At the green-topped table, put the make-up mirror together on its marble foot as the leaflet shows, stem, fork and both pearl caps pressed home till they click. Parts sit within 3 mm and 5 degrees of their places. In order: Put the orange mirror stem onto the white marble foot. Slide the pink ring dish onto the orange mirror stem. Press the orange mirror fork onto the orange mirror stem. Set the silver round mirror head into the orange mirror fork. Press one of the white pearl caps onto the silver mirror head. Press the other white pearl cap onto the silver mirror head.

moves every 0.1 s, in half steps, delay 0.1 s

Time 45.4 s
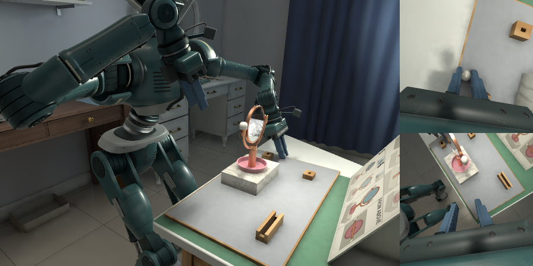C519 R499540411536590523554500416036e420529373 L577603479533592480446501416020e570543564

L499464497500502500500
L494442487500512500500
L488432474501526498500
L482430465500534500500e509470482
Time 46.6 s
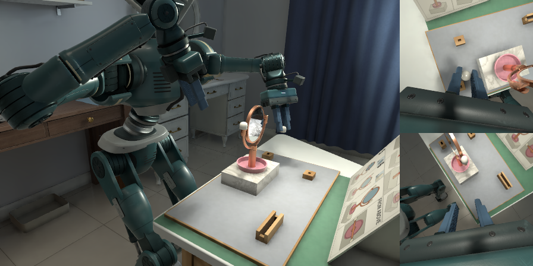C519 R499540411536590523554500416036e420529373 L568571461515593465407501462020e574531554

L478450463500536500500
L478452467500536500500
L477454469500538500500
L477456472499538502500
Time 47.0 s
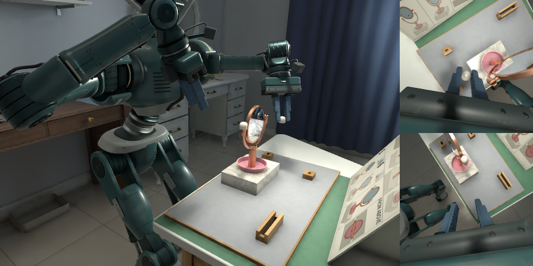C519 R499540411536590523554500416036e420529373 L564561454505593463401501488020e574528547

L474458477499538502500
L469464485500538500500
L465472495500538500500
L459486512500536500500
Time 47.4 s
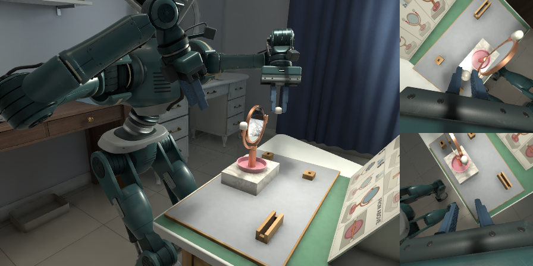C519 R499540411536590523554500416036e420529373 L558553450494593463401500516020e575525541

L457500527500532500500
L469512523500522500500
L485516509
L497514501
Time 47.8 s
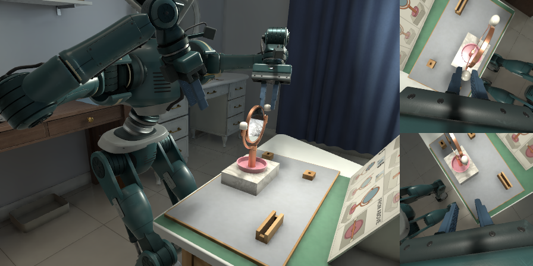C519 R499540412536590523554500416036e420529373 L551553454487593465406500535020e575526542

hold
hold
hold
L498504499
L497508498500502500500
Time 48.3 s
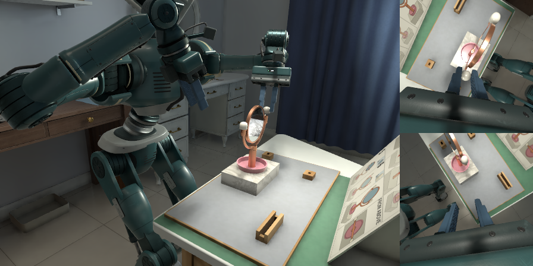C519 R499540411536590523554500416036e420529373 L550554454486593465406500535020e575526543

L497514498
L498516499
L500518500
L499520497
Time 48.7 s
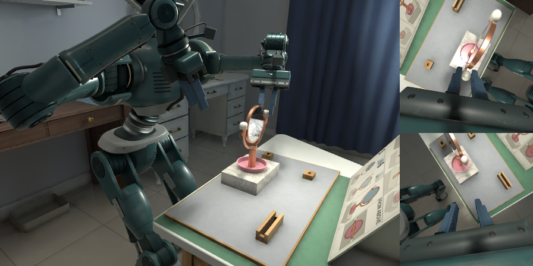C519 R499540411536590523554500416036e420529373 L550557453486593465407500536020e575528542

L499518497
L499522497500500500500
hold
hold
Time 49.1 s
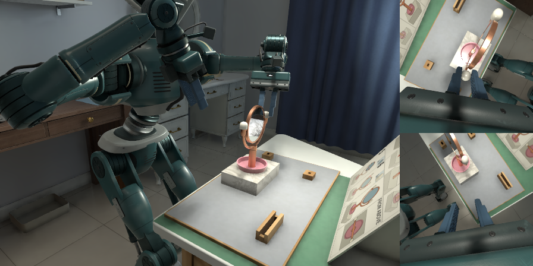C519 R499540412536590523554500416036e420529373 L550557453487592464407501536020e575528543

L498514499
L498506499e502492501
L500500500e500490500
L500494500
hold
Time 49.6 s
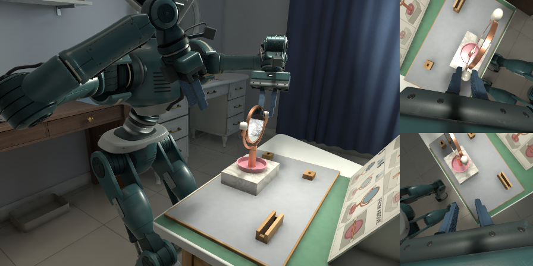C519 R499540411536590523554500416036e420529373 L550557453486592464407500536020e575527543

hold
L499494502
hold
L501494503500500500513
hold
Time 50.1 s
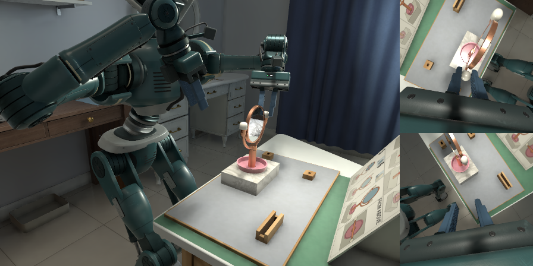C519 R499540411536590523554500416036e420529373 L550557453486592464407500536020e575527543

hold
L500500500
L500500500
L503486507
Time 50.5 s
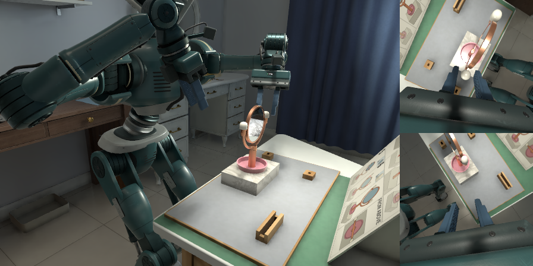C519 R499540411536590523554500416036e420529373 L550556453486592464407500536033e575527543

L509470520500496500510
L522462544499484502500
L533464568497472501500
L539468581497466501500
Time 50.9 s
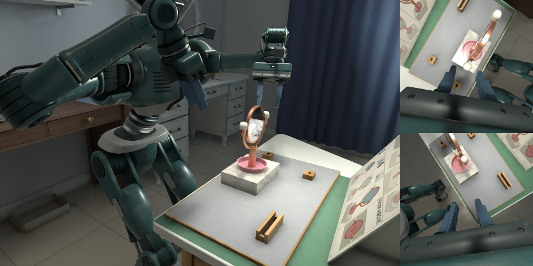C519 R499540411536590523554500416036e420529373 L553550460489592463404500529043e574525547

L537474577497466501500
L530484558497472501500
L521490539497480501500
L510496518500490500500
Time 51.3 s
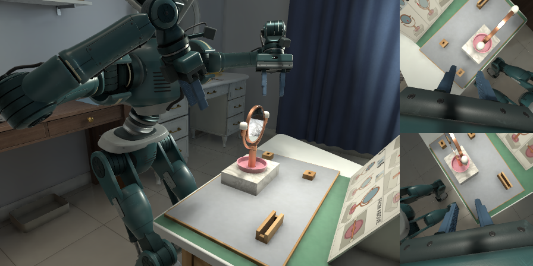C519 R499540411536590523554500416036e420529373 L560546474497591459400500507043e571524565

hold
hold
L500500500
hold
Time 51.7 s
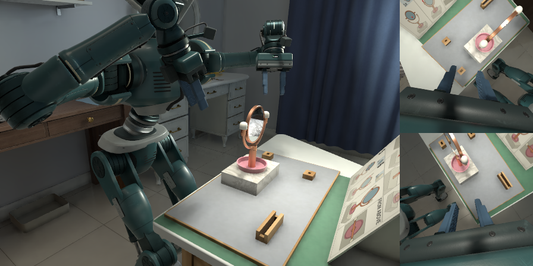C519 R499540411536590523553500416036e420529373 L561545475498591459400500504043e570524567

hold
hold
hold
hold
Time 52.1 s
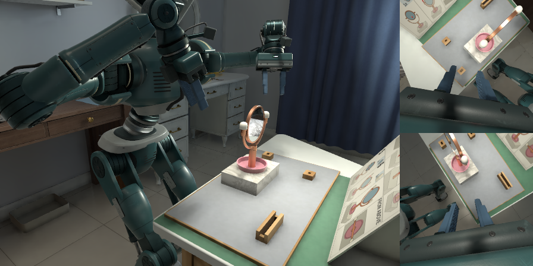C519 R499540411536590523554500416036e420529373 L561545475498591459400500505043e570524567

hold
hold
hold
hold
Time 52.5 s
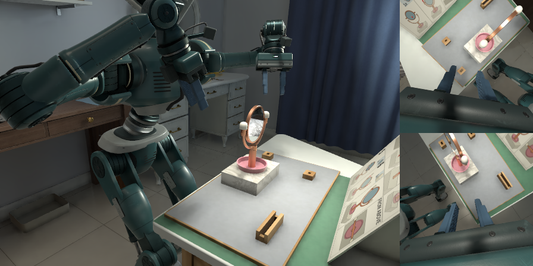C519 R499540411536590523554500416036e420529373 L561545475498591459400500505043e570524567

done
